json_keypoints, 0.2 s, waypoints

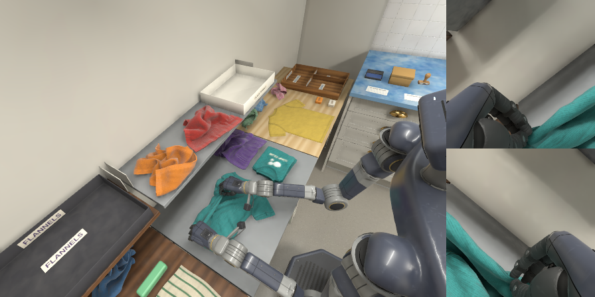R 637 30 53, 47 6 -88, 87 13 47, 0, tips 16 44 122, 22 56 126, 4 53 124, -12 50 122, -27 53 109. L 606 261 94, 47 -4 -88, -88 7 -47, 0, tips 12 -47 122, 21 -51 124, 4 -55 125, -12 -49 122, -27 -51 109. Base. Camera 250 497 978, 43 -56 -71, -84 -54 -8
{"right": {"points": [580.7, 22.0, 158.8, 627.9, 28.5, 48.2, 645.4, 31.0, 57.7], "thumb": [16.4, 43.7, 122.4], "index": [21.8, 56.5, 125.5], "middle": [3.6, 53.2, 123.8], "ring": [-12.4, 50.2, 121.6], "little": [-27.2, 52.8, 109.2]}, "left": {"points": [549.1, 265.6, 199.4, 596.9, 261.6, 88.9, 614.5, 260.3, 98.4], "thumb": [12.3, -46.8, 121.7], "index": [21.0, -51.2, 124.3], "middle": [3.7, -55.2, 125.0], "ring": [-12.3, -48.9, 121.9], "little": [-27.3, -51.5, 109.5]}, "base": [0.0, 0.0, 0.000]}

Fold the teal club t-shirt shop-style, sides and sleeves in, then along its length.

{"right": {"points": [575.9, 22.3, 154.2, 623.1, 28.8, 43.6, 640.6, 31.3, 53.0], "thumb": [16.6, 55.6, 117.4], "index": [20.6, 45.7, 121.5], "middle": [3.9, 52.0, 123.4], "ring": [-12.4, 50.1, 121.6], "little": [-27.1, 52.7, 109.2]}, "left": {"points": [536.3, 266.7, 183.0, 582.7, 262.8, 72.0, 600.4, 261.5, 81.2], "thumb": [16.6, -56.9, 117.6], "index": [20.2, -44.7, 121.5], "middle": [4.3, -50.5, 122.6], "ring": [-12.3, -48.8, 121.9], "little": [-27.2, -51.4, 109.5]}, "base": [0.0, -0.1, 0.000]}
